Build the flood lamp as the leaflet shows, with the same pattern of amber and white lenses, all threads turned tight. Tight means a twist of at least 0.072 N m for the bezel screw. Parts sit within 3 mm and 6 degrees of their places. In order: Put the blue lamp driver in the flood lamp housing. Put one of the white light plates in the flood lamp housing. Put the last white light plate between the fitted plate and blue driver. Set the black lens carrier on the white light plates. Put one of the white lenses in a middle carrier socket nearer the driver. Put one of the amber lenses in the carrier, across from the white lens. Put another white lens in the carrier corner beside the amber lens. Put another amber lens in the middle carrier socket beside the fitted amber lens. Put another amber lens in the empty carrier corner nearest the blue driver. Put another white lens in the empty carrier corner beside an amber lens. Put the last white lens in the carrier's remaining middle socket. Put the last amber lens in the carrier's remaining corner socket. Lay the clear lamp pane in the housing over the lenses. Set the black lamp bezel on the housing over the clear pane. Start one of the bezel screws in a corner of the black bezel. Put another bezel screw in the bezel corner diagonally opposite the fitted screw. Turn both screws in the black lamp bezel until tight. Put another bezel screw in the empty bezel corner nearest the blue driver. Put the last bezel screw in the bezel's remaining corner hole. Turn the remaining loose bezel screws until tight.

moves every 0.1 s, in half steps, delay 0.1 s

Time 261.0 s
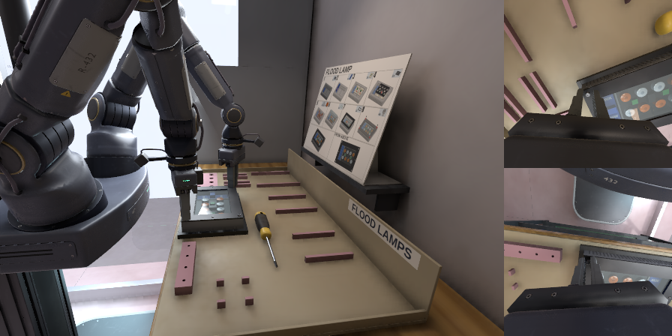C517 R459578393500600499455500589008e464464338 L484578449500600500478500402011e440455440

hold
hold
hold
hold
R498498501502524499500 L498500501498524501500
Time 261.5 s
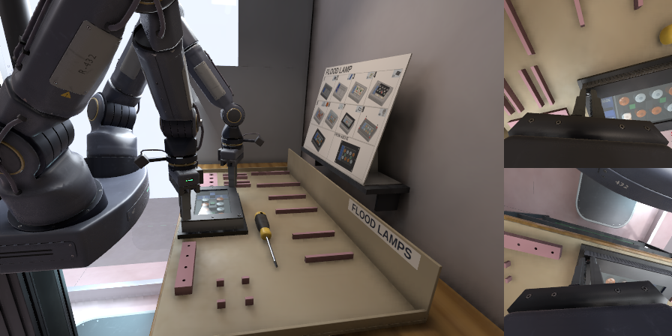C517 R459578393500600500454500589008e464464338 L484578449500600500478500402008e439455439

R498498501502552499500 L498500501498552501500
R498498501499586498500 L498500501500586500500
R498498501499610498500 L498500501500610500500
R498498501500622500500 L498500501500622500500
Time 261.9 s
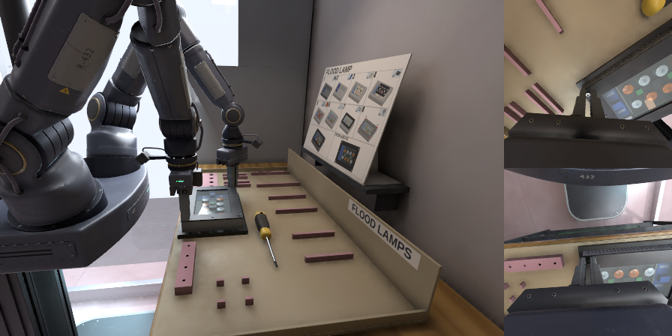C517 R459578393500600500505500600008e462461341 L484578449500600500431500427008e440455446

R498498501500626500500 L498500501500626500500
R498498501500624500500e487484521 L498500501498624501500
R498498501500628500500 L498500501498626501500
R498498501500628500500 L497500499498626501500
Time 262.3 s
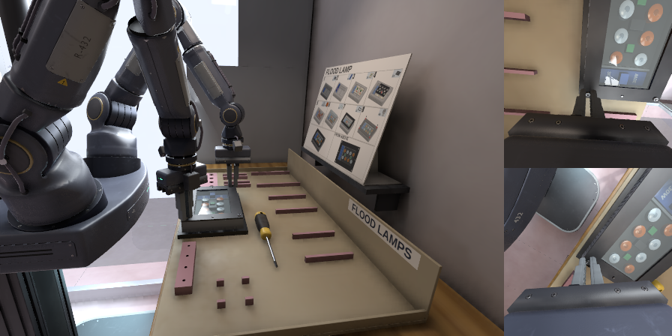C517 R459578393500600500587500549008e458457346 L484578449500600500402500518008e441454456

R498498501500626500500 L497500499500626500500
R498498501500626500500 L497500499500628500500
R498498501500628500500 L498500501500626500500
R498498501500626500500 L498500501498624501500
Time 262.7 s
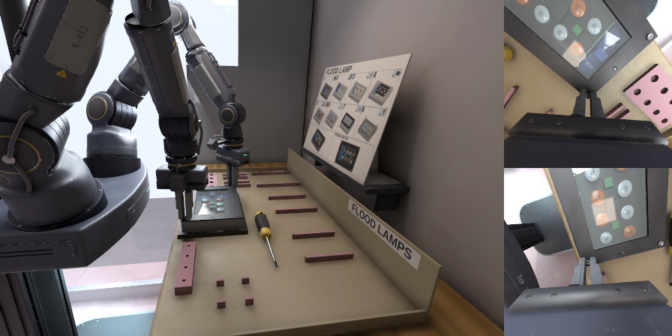C517 R459578393500600500596500473008e454453352 L484578449500600501444500583008e442456466

R498498501500626500500 L498500501498626501500
R498498501500626500500 L498500501500628500500e504518552
R498498501500626500500 L498500501500626500500
R498498501499626498500 L498500501500624500500
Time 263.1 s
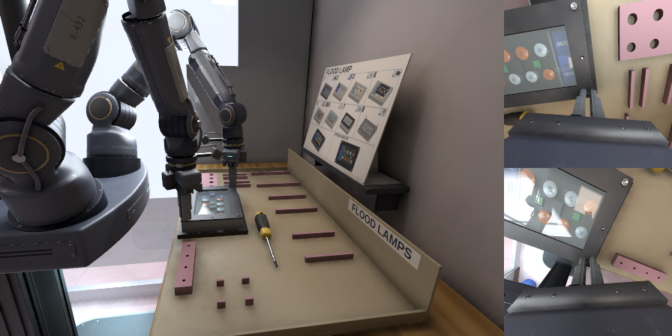C517 R459578393500600500540500408008e449450359 L484578449500600500529500596008e443459476

R498498501499626498500 L498500501500626500500
R498498501500626500500 L498500501500626500500
R498498501500628500500e481492532 L498500501500628500500
R498498501500626500500 L498500501500626500500
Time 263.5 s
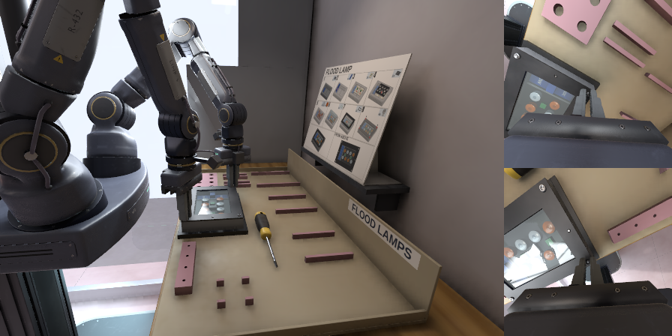C517 R459578393500600500453500412008e444447367 L484578449500600500593500538008e443463484

R498498501500626500500 L498500501500626500500
R498498501500626500500 L498500501500626500500
R498498501499624498500 L498500501500624500500
R498498501499622498500 L498500501500624500500
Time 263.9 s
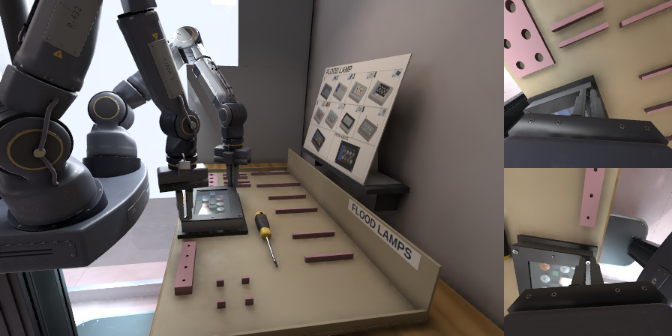C517 R459578393500600500402500482008e439446374 L484578449500600500587500451008e444467491

R498498501499620498510 L498500501500622500510
R498498501502598499500 L498500501500600500500e501526530
R498498501502568499500 L498498501500568500500
R498498501500516500500 L498498501500514500500
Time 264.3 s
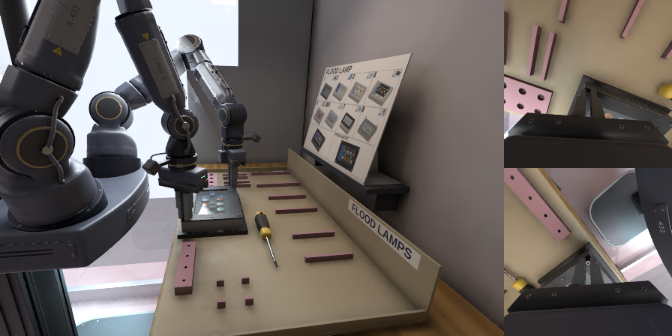C517 R459578393500600500414500550018e434446380 L484578449500600500534500406015e444472496

R497500499498462501500 L497500499500462500500
R497500499500416500500e524500473 L498500496500418500500
R497500499500388500500 L498498496500390500500
R499500498500376500500 L499498498499376498500
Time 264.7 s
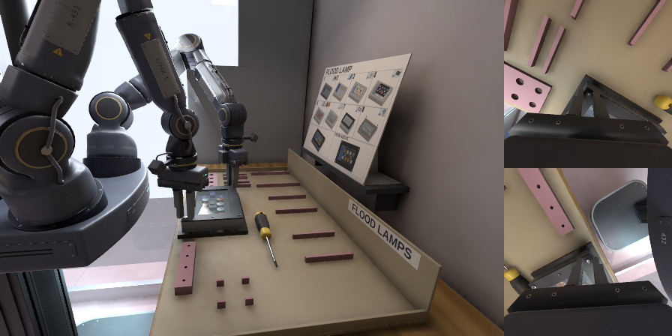C517 R459578394500600500400500504018e438446376 L484578449500600500573500432018e444469493

R499498498500374500500 L497498499500374500500
R499498498500376500500 L497498499500374500500
R497498499500376500500e530508457 L499498498500374500500
R497500499500376500500 L497498499500376500500
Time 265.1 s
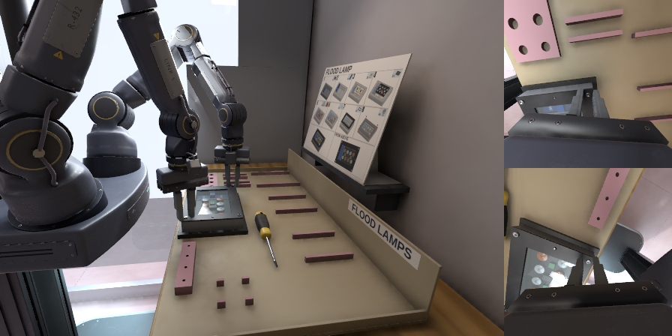C517 R459578393500600499435500424018e443447369 L484578449500600500599500515018e443464486

R499500498500376500500 L497498499500376500500
R497500499500374500500 L498498501500374500500
R497498499501376502500 L499498498500376500500
R497498499501376502500 L497498499500374500500e499488466
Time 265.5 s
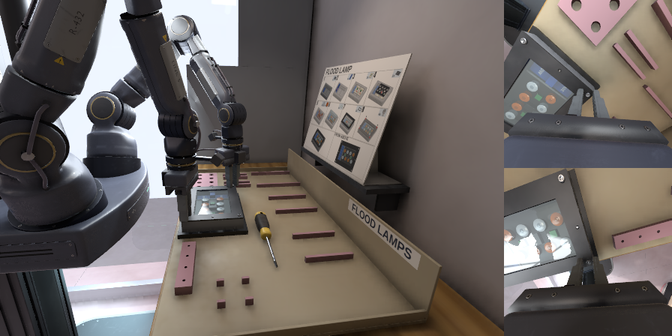C517 R459578393500600500518500402018e448449361 L484578449500600500550500587018e443459478

R500498500500376500500 L497500499500376500500
R498498501499376498500 L498500501500376500500
R498500501500376500500 L500498500500376500500
R497500499500376500500 L497498499500376500500
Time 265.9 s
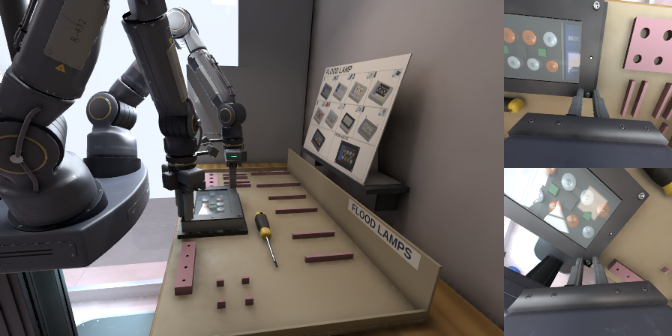C517 R459578393500600500588500452018e453452354 L484578449500600500464500593018e442457470

R499500498500376500500 L497500499500374500500
R497498499500376500500 L497500499500374500500
R498498501500374500500 L500498500500374500500
R498500501500374500500 L498498501500374500500
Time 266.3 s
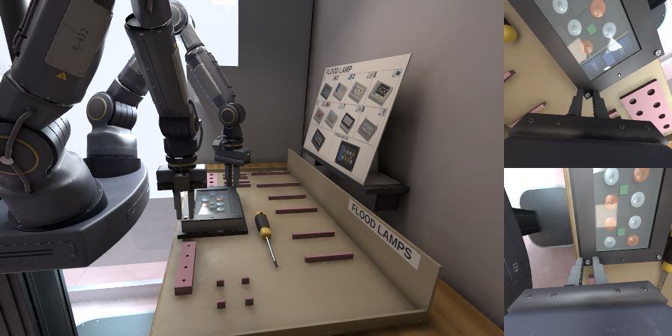C517 R459578393500600500592500539018e457456347 L484578449500600500404500529018e441455459

R497500499500376500500 L498498501500376500500
R498498501500376500500e523526471 L497498499500376500500
R498498501500374500500 L497498499500376500500
R500500500500376500500 L497500499500378500500
